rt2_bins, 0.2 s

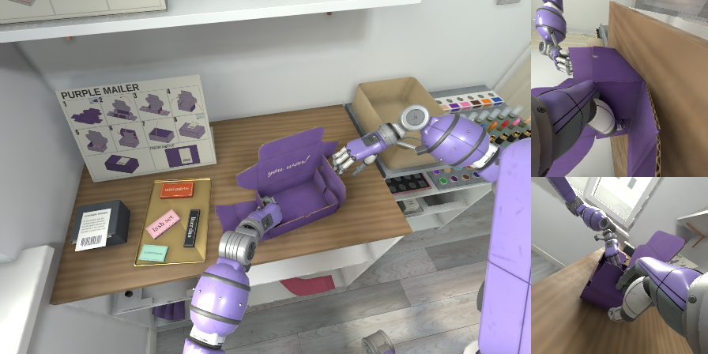R 569 -139 915, 1 28 -96, 15 95 28, 40, tips 15 19 125, 21 74 126, 4 74 125, -12 75 122. L 606 121 826, 77 -9 -64, 7 100 -5, 0, tips 12 -41 123, 22 -52 126, 4 -53 125, -13 -52 122. Base. Camera 253 271 1548, 52 -24 -82, -41 -91 0

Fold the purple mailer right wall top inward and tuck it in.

0 129 149 128 111 127 138 146 128 128 128 128 128 128 128 128 128 128 128 128 128 128 128 128 128 128 255 128 128 128 128 128 128 128 128 128 128 128 128 128 128 128
